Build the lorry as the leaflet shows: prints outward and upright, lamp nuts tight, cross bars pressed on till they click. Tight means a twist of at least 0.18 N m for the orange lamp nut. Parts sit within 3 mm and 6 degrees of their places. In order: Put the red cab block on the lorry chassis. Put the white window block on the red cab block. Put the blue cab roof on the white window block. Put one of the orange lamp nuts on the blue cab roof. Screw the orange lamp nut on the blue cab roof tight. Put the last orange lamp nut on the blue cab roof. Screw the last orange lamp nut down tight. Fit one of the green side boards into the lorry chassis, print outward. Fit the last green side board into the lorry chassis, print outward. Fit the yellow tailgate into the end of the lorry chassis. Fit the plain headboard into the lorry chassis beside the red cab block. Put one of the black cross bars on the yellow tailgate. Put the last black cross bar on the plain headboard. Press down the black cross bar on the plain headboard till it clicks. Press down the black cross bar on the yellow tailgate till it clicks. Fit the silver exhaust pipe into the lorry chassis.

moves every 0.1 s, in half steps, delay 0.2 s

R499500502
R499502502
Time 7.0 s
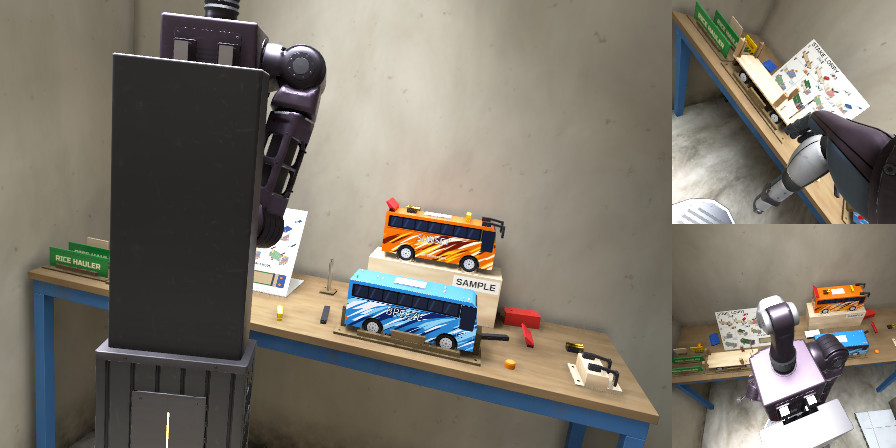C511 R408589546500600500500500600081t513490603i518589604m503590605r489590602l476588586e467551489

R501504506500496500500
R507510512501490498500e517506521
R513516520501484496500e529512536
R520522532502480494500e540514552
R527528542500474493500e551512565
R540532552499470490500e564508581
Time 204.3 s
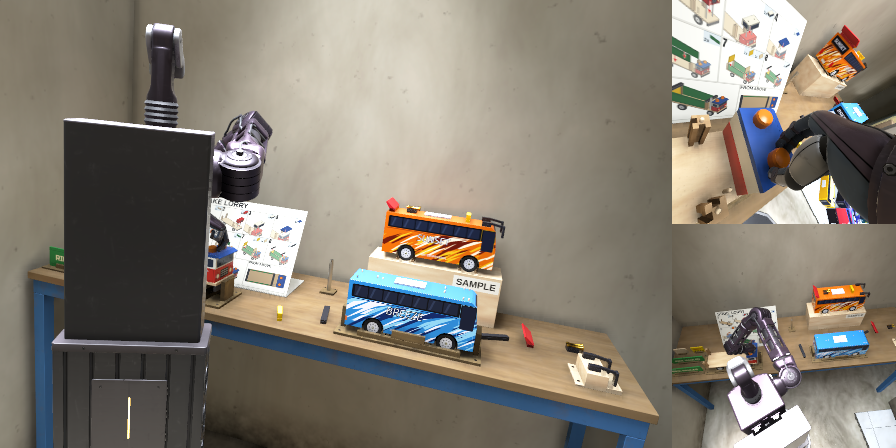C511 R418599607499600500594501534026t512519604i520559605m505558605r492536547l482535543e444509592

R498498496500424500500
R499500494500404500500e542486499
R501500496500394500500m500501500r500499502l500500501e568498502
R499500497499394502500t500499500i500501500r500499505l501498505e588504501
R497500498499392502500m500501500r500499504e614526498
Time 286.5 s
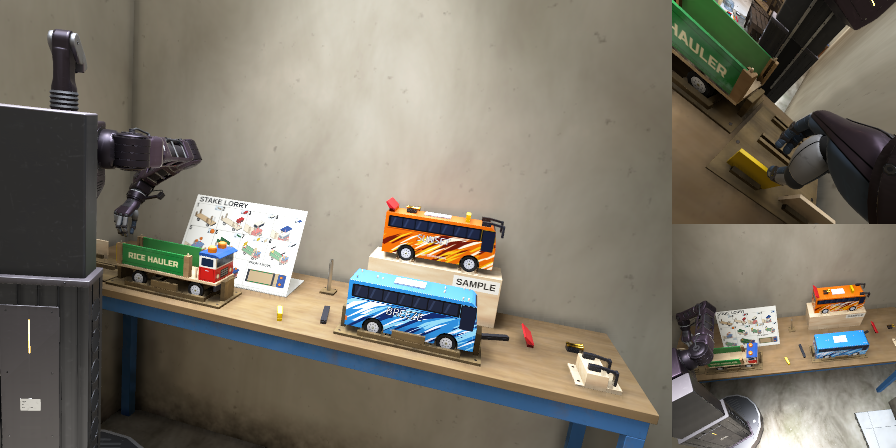C511 R328613671500600499473499404024t512521604i520558606m505558605r492534555l482533550e378538660

hold
hold
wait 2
R499508497
R499518497
R499534497501500498500
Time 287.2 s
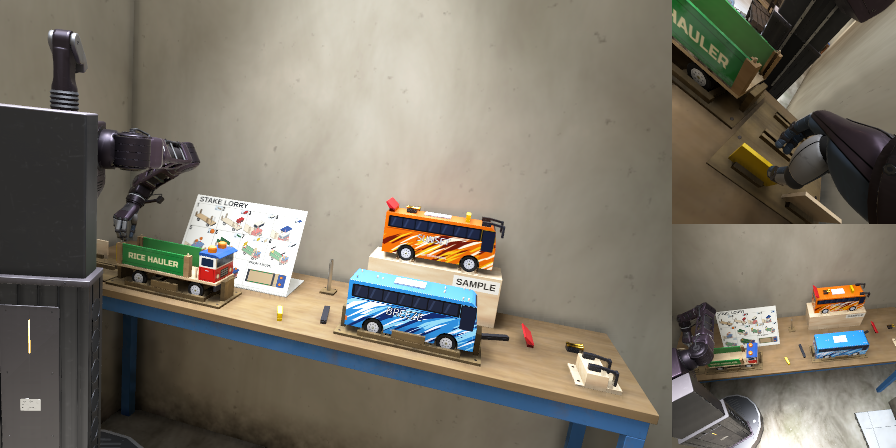C511 R328615671500600500473500404024t512521604i520558606m505558605r492534555l482533550e377540660

R498544499
R497550498
R498544499e486526496
R499532497e487516498
R499520497
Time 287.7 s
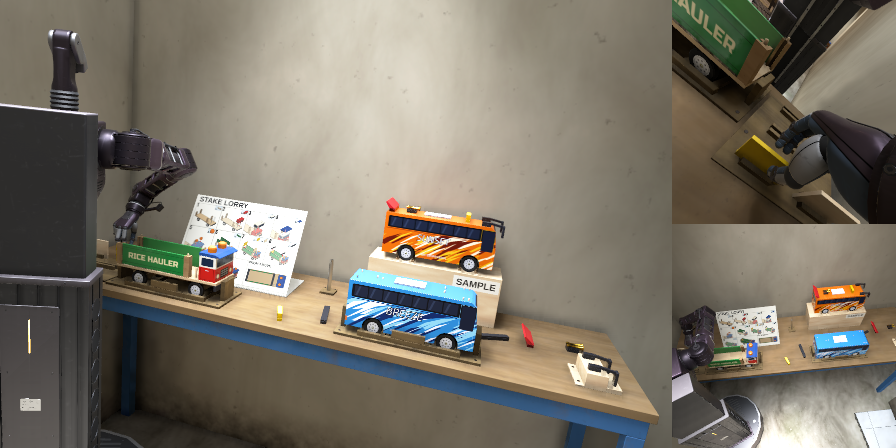C511 R328625671500600500473500404024t512521604i520558606m505558605r492534555l482533550e374547659

hold
R498502499
hold
Rt500505500i500494500m500495500
hold
Rt500505500i500494500
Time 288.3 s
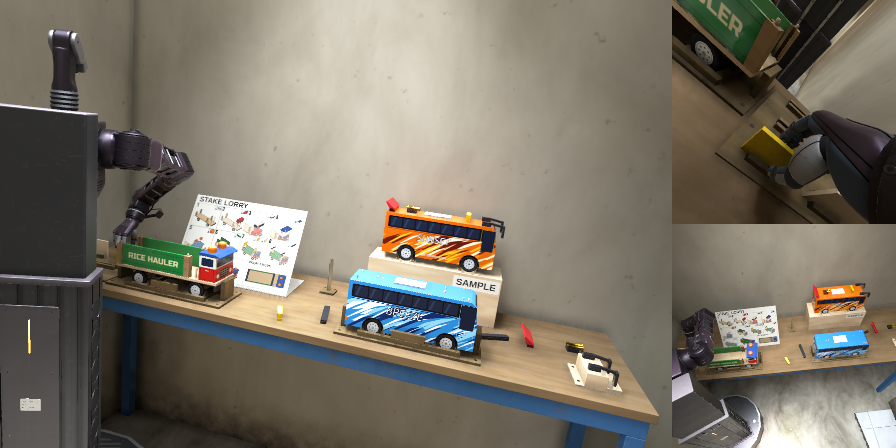C511 R328629671500600500473500404024t512521604i520557606m505558605r492534555l482533550e373548659

Rt500504500i500493499m500495500
Rt500504500i500494499m500495500
Rt500504500i500494500m500495500
Rt500504500i500496500m500495500
Rt500504500i500495500m500495500
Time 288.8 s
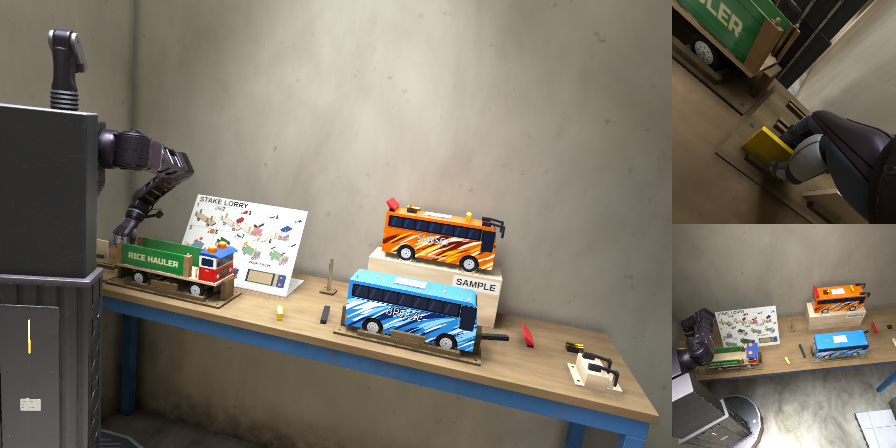C511 R328629671500600500473500404008t513528604i520547605m505550605r492534555l482533550e373548659

Rt500499500i500499500m500495500
Rt500502499i500498499m500500499
Rt501508497i499496498m500499498
Rt501512496m500498498r500500497l500500498
Rt501510497
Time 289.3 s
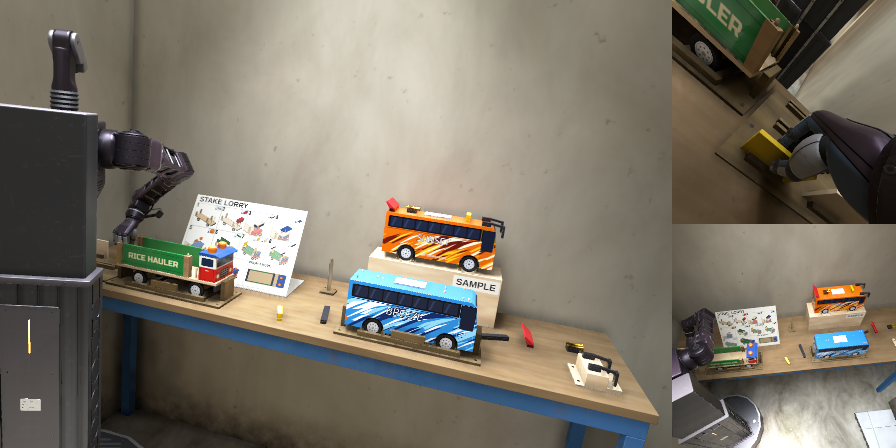C511 R328629671500600500473500404004t513529604i520545605m505546605r492534555l482533550e373548659

Ri499495498
Rr500500498l500500498
Rr500500498
Ri498495498r500500498l500500498
R498498499
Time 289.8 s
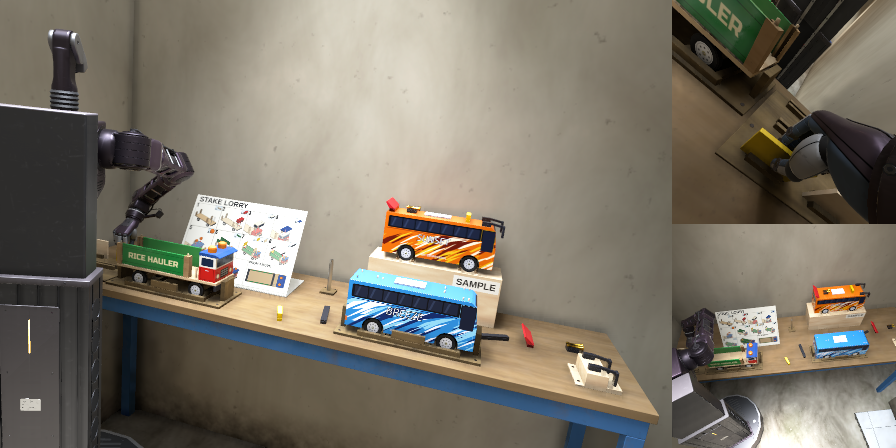C511 R328629671500600500473500404002t513531604i521545605m505546605r492534551l482533547e373548659

R498488499r500501498l500501498
R499474497
R499456497
R499446494500506500500
R500432488502522501500t501508498r499501499l500501499
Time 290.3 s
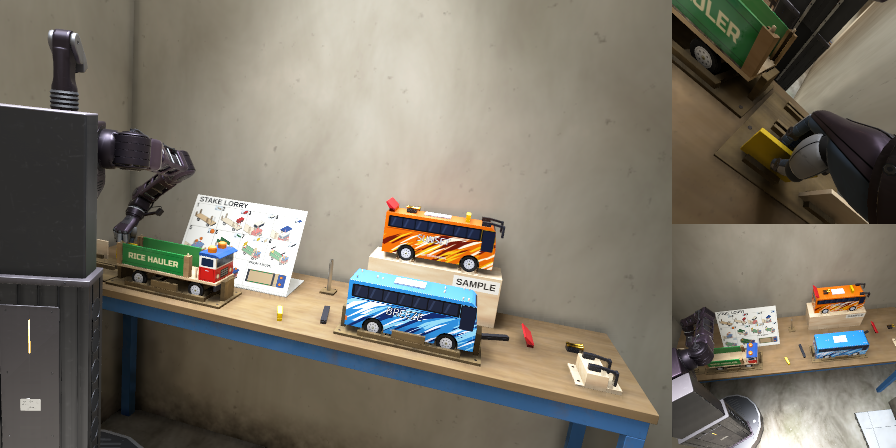C511 R328623671500600501473501404002t513531604i520545605m505546605r492535549l482534544e375545660

R504426479501540503500e569440493
R505420474501552503500e575436487
R505422470501558503500
R503424471502558504500
R502426468502558504500e569440469
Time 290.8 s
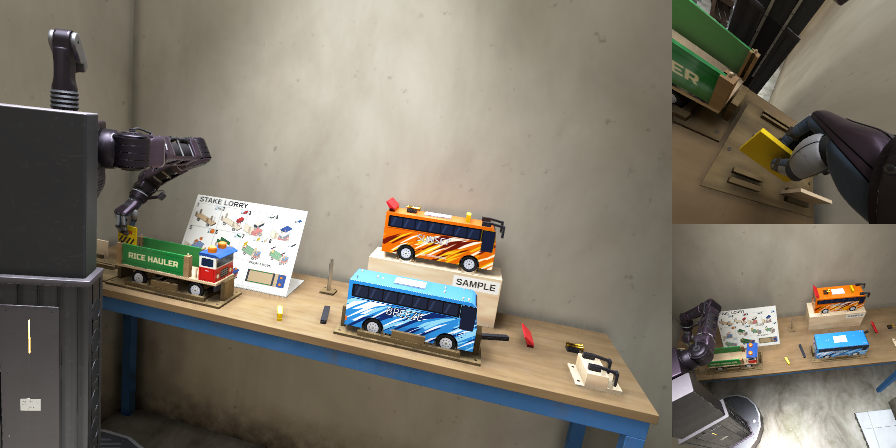C511 R330604666499600502438501422002t513531604i520545605m505546605r491535548l482535544e391531657

R502426468501556503500e565438464
R501428469501554503500e559452462
R499438473502546501500e549460465
R499448476502538501500e530462472
R499466483500526500500
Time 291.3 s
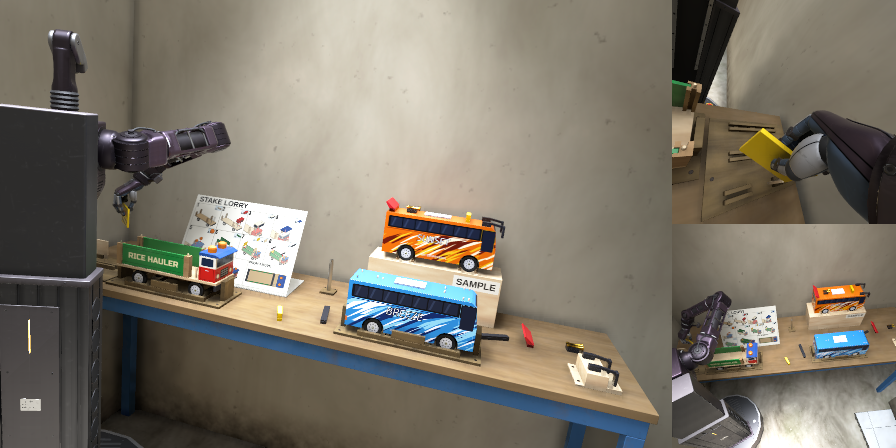C511 R330588660498600505411500454002t513531604i520545605m505546605r491535548l482535544e406518648

R498478489500516500500
hold
hold
hold
B497501495
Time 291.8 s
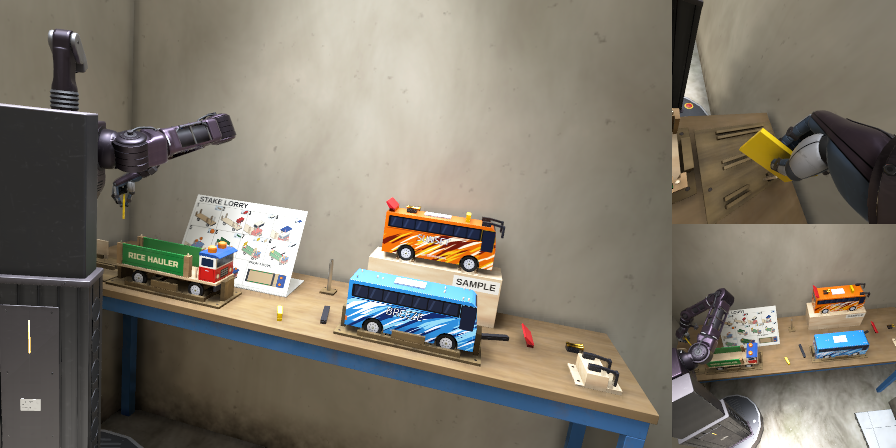C511 R330583657498600506406500466002t513531604i520545605m505546605r491535548l482535544e409513645

B489504481
R498498496500500500500 B477508462
B468511447
B464512441
B467512445
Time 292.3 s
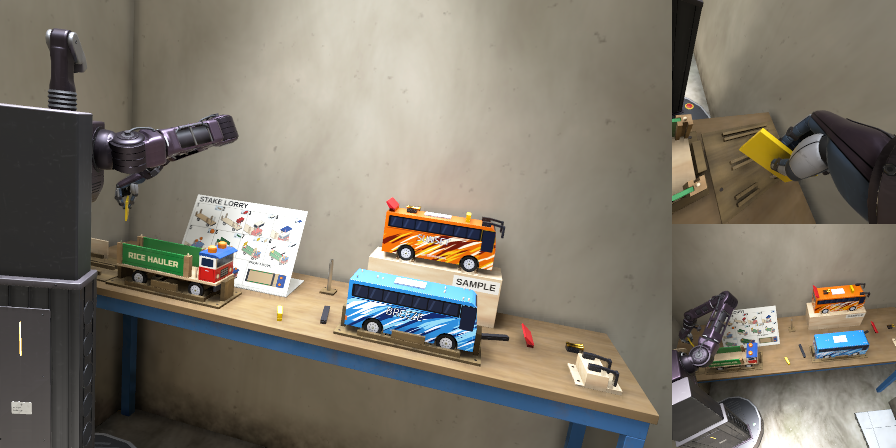C511 R339583647499600506403500477002t513531604i520545605m505546605r491535548l482535544e415512630

R498502503 B475509457
B487505477
hold
hold
hold
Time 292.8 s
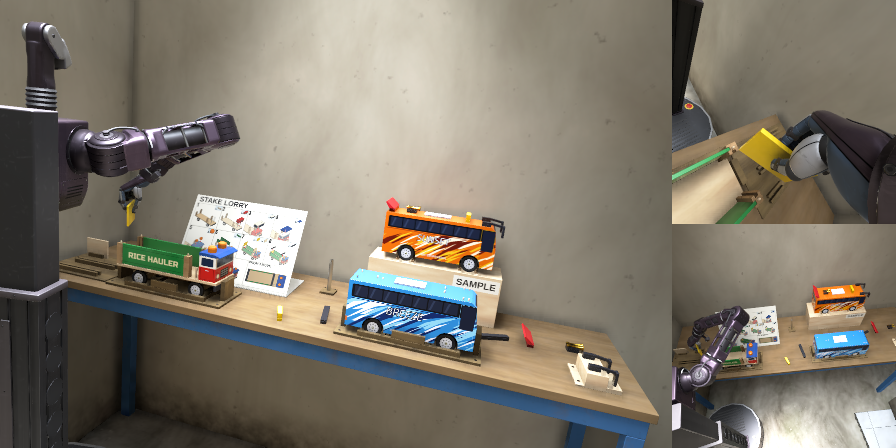C511 R346583636499600506401500487002t513531604i520545605m505546605r491535548l482535544e420513607

hold
hold
hold
hold
hold
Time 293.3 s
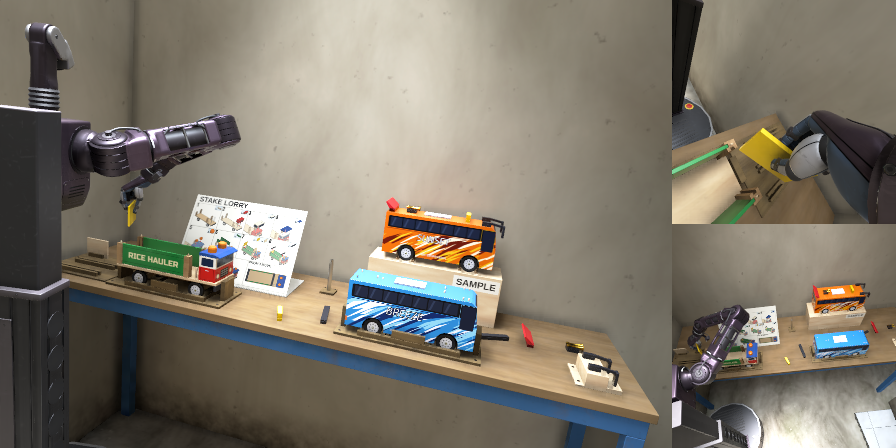C511 R346583636499600506401500487002t513531604i520545605m505546605r491535548l482535544e420513608

R498500499500506500500
R499500497503514499500e508500491
R499502494506526499500e512498486
R500504493508538498500e515494481
R500506488508546498500e515496481
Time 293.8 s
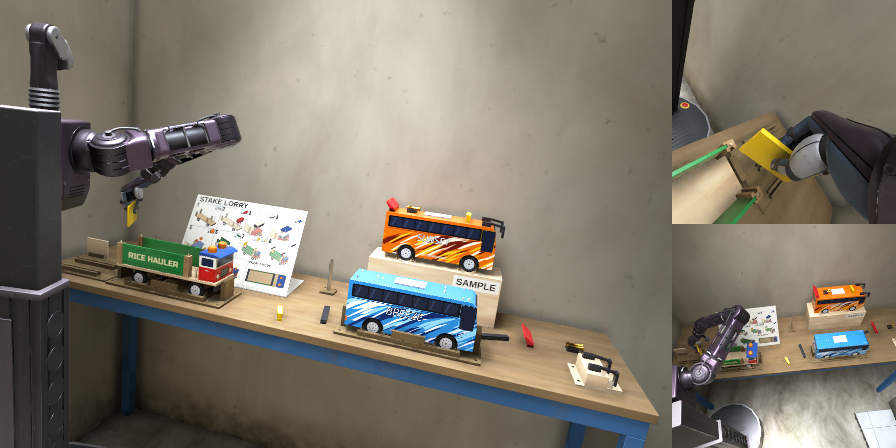C511 R346584636501600508400501499002t513531604i520545605m505546605r491535548l482535544e421512606

R499510487507548500500e521514483
R498522489507538500500e517538492
R497532493506526499500e512548500
R498530499503514499500
R498522499
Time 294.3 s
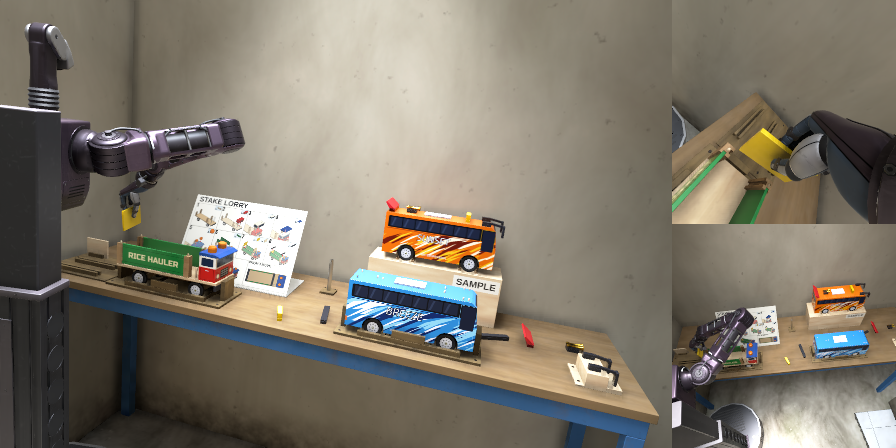C511 R346588634504599513404501529002t513531604i520545605m505546605r491535548l482535544e425518604

R498512499
hold
hold
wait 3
R497504501
R497510501
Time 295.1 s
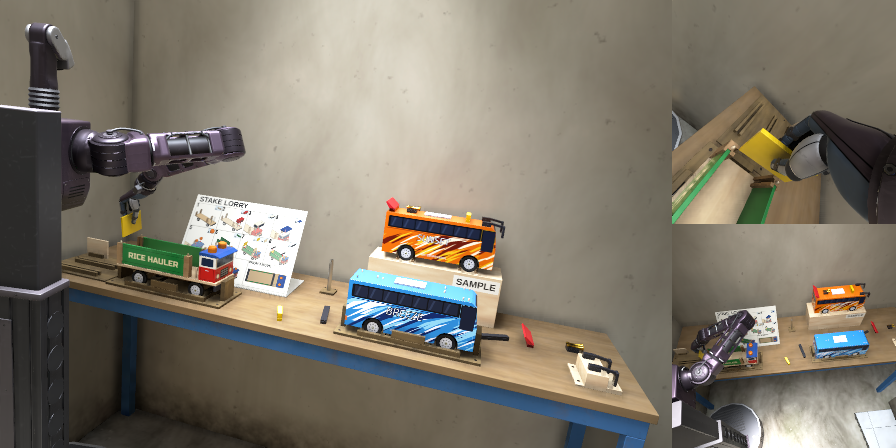C511 R346591634505599513405500531002t513531604i520545605m505546605r491535548l482535544e425521604

R497512501501500498500
R496510499
hold
hold
hold
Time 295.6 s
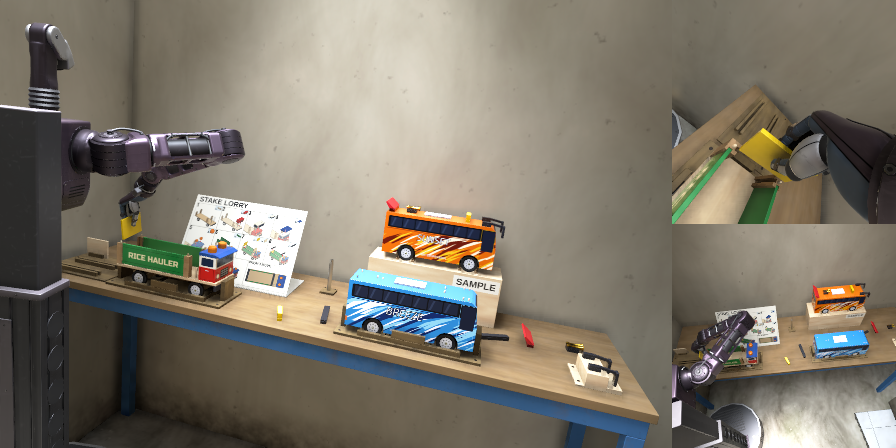C511 R346593634505599514405501531002t513531604i520545605m505546605r491535548l482535544e425523605

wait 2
R501502498
R503506499
R501506498500502500500
R498506499
R496506499500504500500
R496506499
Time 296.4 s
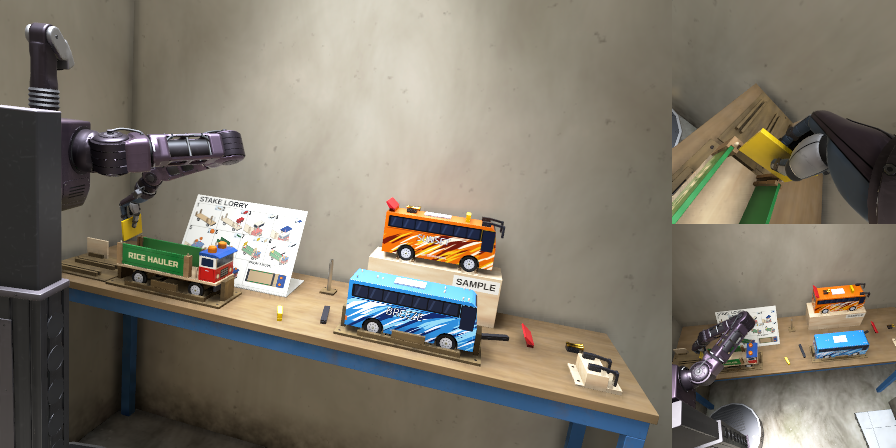C511 R347594634505599514405501532002t513531604i520545605m505546605r491535548l482535544e425524605

R497504498
R498506496498500499500
R499506497496500499500
R498504499492500502500
R498502503492498502500
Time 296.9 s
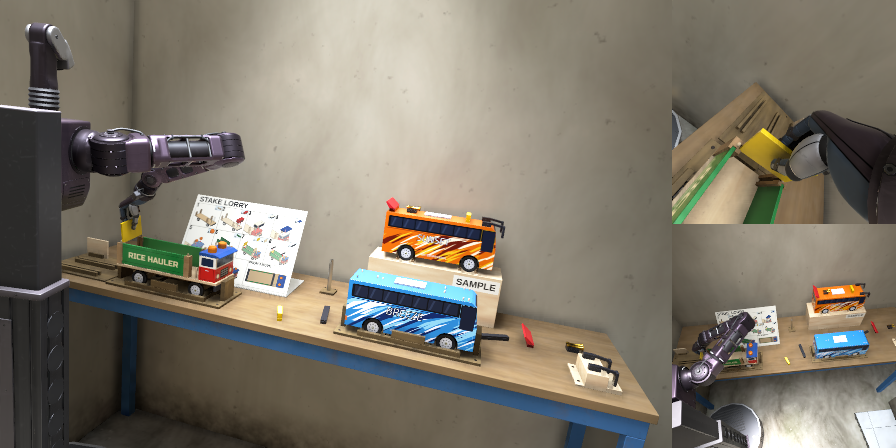C511 R346596634506599512406501533002t513531604i520545605m505546605r491535548l482535544e425525605

R498502503492498502500
R498502503492496502500e499500502
R498504503491496503500
R499504504491498503500e500510500
R499504504491500503500
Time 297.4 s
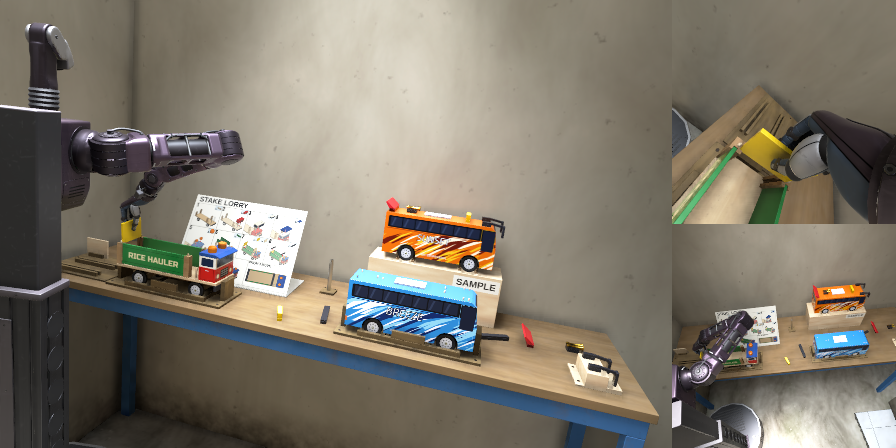C511 R346597634503600504405502531002t513531604i520545605m505546605r491535548l482535544e424524606

R499506502
R497508501e504516498
R497506501
hold
hold
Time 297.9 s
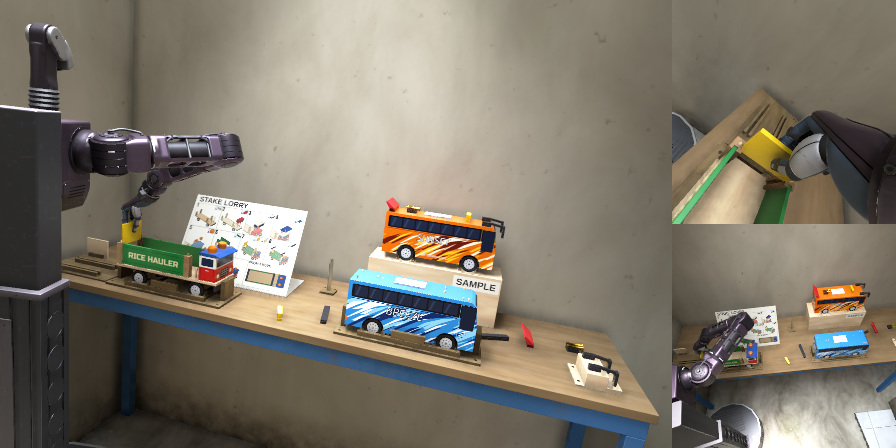C511 R346599635501600500405501531002t513531604i520545605m505546605r491535548l482535544e424527606

hold
R499510497
R499522497
R498536499
R497544498
R497546498
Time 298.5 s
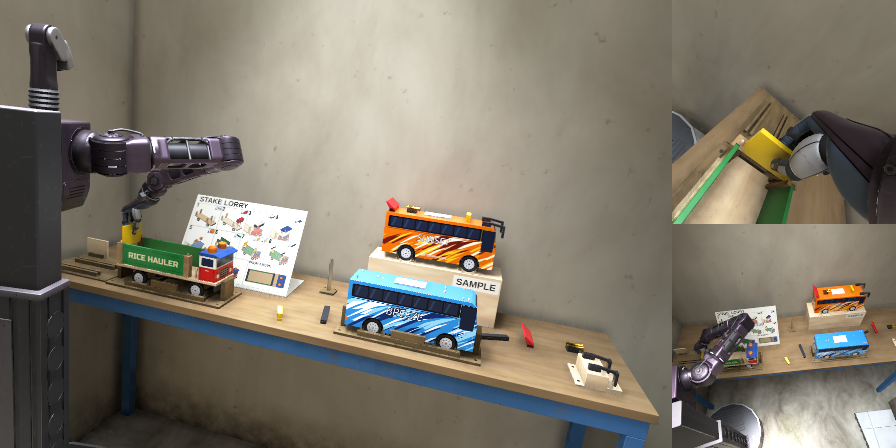C511 R347601635502600500405501531002t513531604i520545605m505546605r491535548l482535544e424529607

R498542499
R498530499
R498520499
R498512499i499496499
R498508499
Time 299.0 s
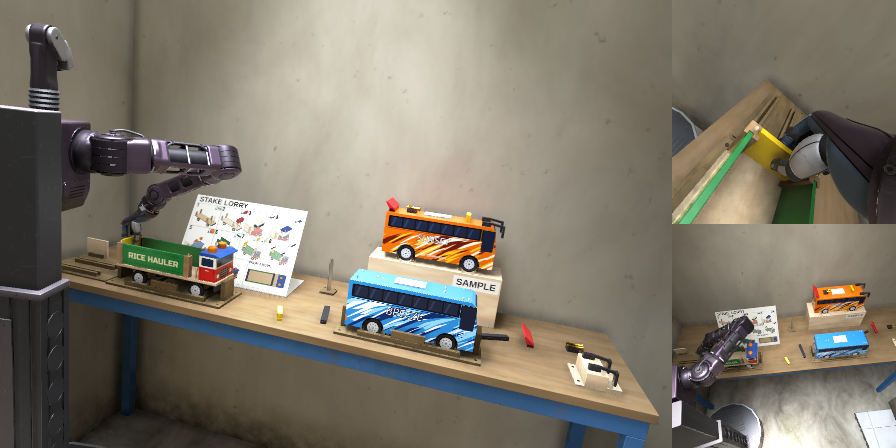C511 R347612635502600500405501531002t513531604i520545605m505546605r491535548l482535544e422535608

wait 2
Rt501506498i500497499
Rt500502500i500499500m500499500
Rt500499500i500501500m500501500
Rt500497500i500503500m500503500
Rt500495500i500505500m500505500
Rt500492500i499511500m500508500r500499503l500498502
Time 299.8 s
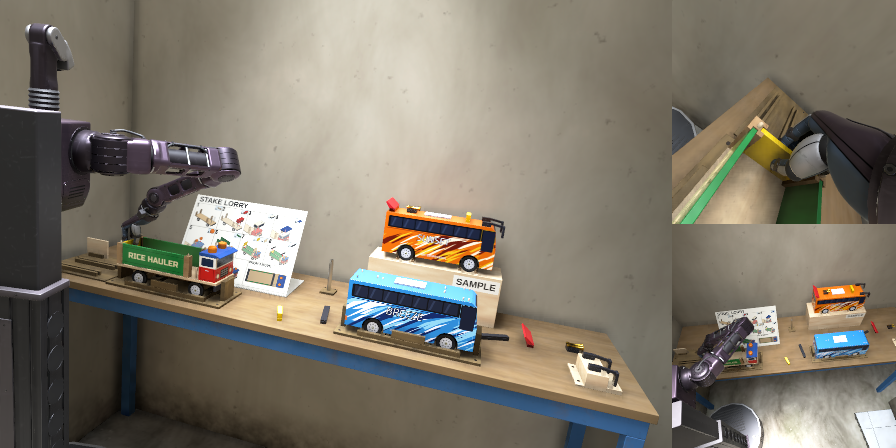C511 R347613635502600500405501531004t512529605i520546606m505547605r491535548l482535544e422536608

Rt500495500i500508500l500499502
Rl501498505
Rr500500502
Rl500500502
Rr500500502l500500502
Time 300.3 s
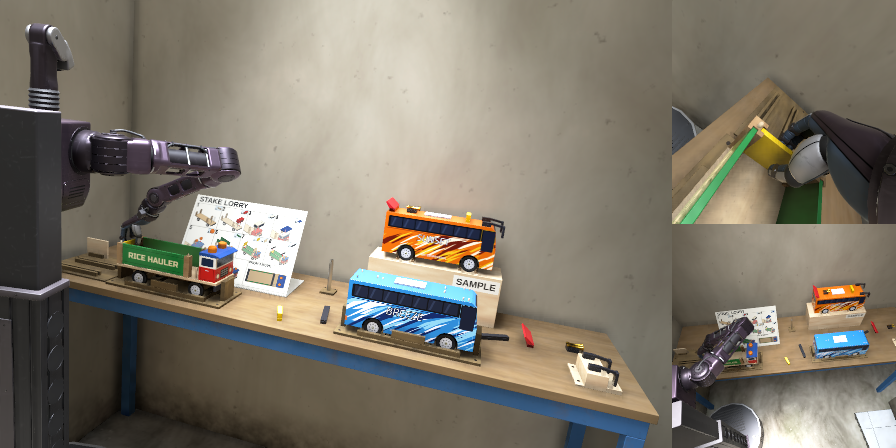C511 R347613635502600500405501531020t512523605i520556606m505555605r491534551l482533547e422536608

R498488499
R498474499r500500502
R497458498r500500502
R497450498
R498456499e503466495
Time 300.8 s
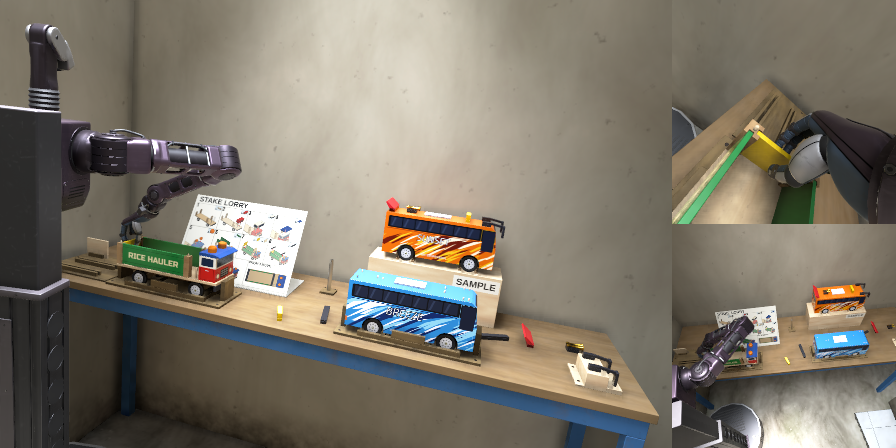C511 R346607635502600500405501531020t513523605i520556606m505555605r491534554l482533550e423533608

R498470499r500500501
hold
hold
R497498501
hold
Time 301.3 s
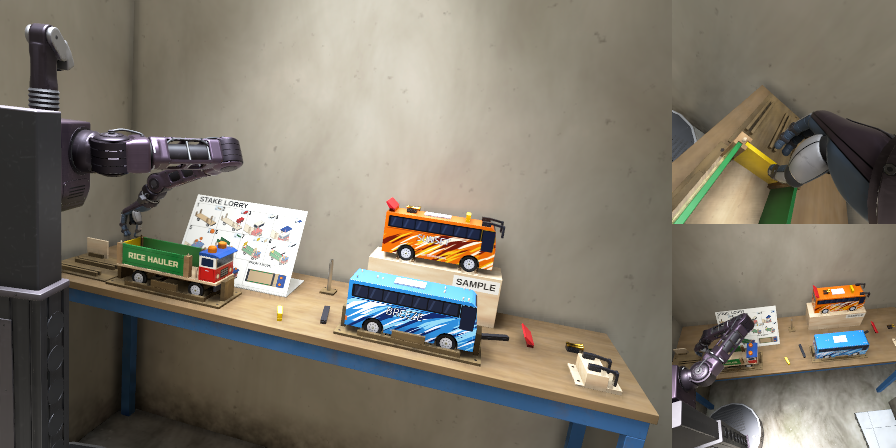C511 R347602635502600500405501531020t513523605i520556606m505555605r491534555l482533550e424528607

hold
R497500498
hold
hold
R498500499
R493496503500504500500t500498500i500502499m500503500
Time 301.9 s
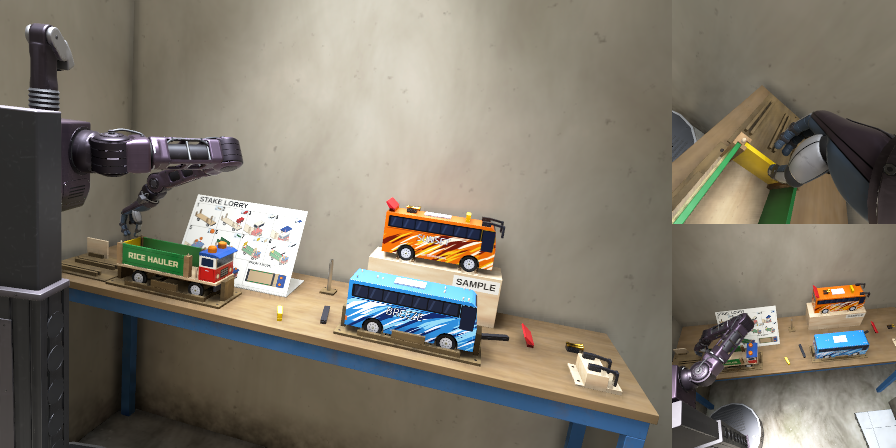C511 R346602635502600500405501531020t513523605i520556606m505555605r491534555l482533550e424528607

R483490511500512500500
R465482525500526500500
R443474544500544500500i500501500
R427476557500556500500
R419484564502562501500
R423496566502566501500
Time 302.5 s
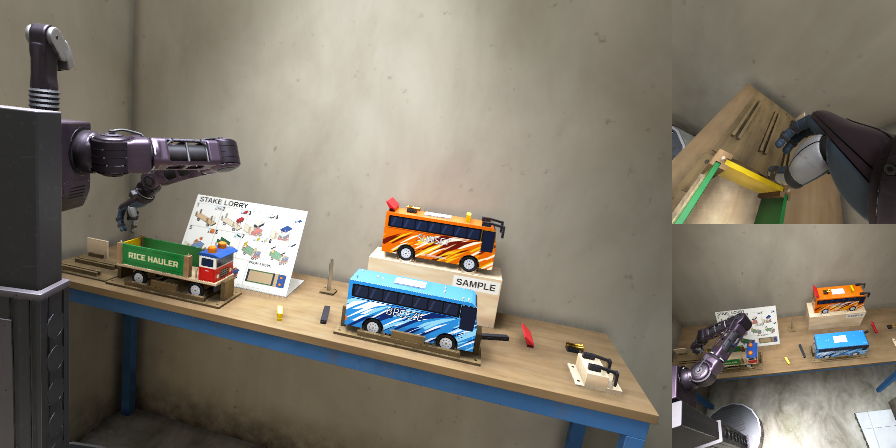C511 R338598641501600499414502551024t512521605i520558605m505558605r491534555l482533550e417531614

R425506566502566501500
R428516565503566499500e401534552
R428524565503566499500
R429528564503566499500
R431534565501566498500e375516533
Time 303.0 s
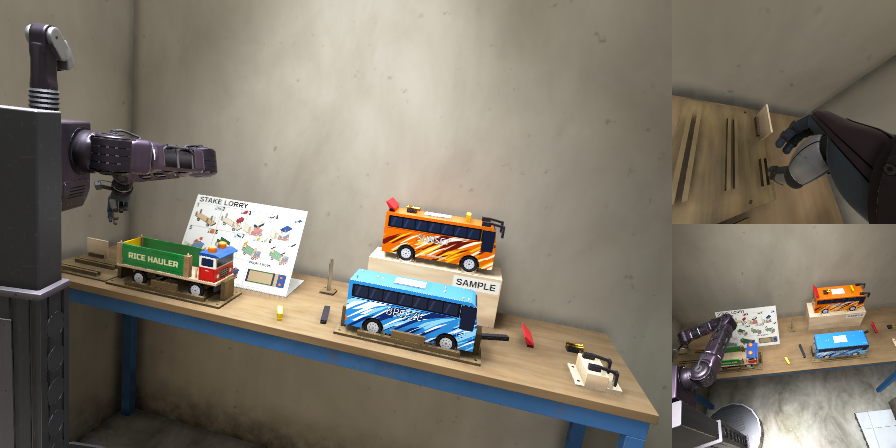C511 R320599658501600499454501589024t512521605i520558605m505558605r491534555l482533550e394540628

R433534566501564498500e368500526
R433534569503564499500e362512512
R439536560503558499500e376540495
R449542548503548499500e391554483
R467542531501532498500e422548480
